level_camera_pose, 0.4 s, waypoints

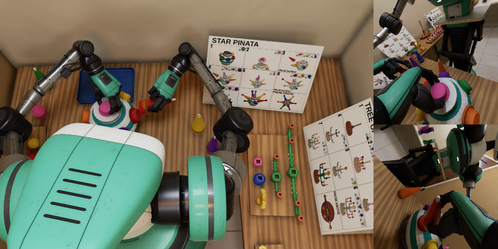R -123 1120 547, -62 76 -20, -15 -37 -92, 38, tips 15 18 124, 24 71 126, 6 72 125, -10 43 56, -22 42 51. L -290 1102 530, -17 95 -26, -83 0 55, 40, tips 17 -19 124, 25 -74 125, 7 -73 124, -10 -43 56, -22 -41 51. Base. Camera 1312, 0 92 38, 100 0 0
R469780387438576480485463408038t500500500i500500500m500500500r500500500l500500500 L427776382483595474417500555040t500500500i500500500m500500500r500500500l500500500 B500500500

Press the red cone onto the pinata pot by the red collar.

R469781386438576480485463408023t502519496i499490498m500492497 L427778382483595474416500555024t501474493i498514497m499512497l501500500
